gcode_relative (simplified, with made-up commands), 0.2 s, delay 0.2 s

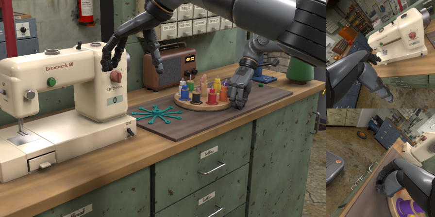R 482 -256 28, 1 2 -100, 15 99 3, 12, tips 17 33 123, 25 61 124, 6 62 124, -13 40 64. L 528 356 295, 0 0 -100, -98 -21 0, 96, tips 17 13 122, 29 -106 123, 6 -107 125, -18 -107 121. Camera -10 1158 538, 47 -81 -34, -86 -50 1

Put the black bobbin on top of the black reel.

T1 G91 G1 X0.2 Y-0.5 Z4.7 A-0.1 B-0.1 C-1.5 S0.0
T1 M100 (ring) 0.0 0.0 -1.9
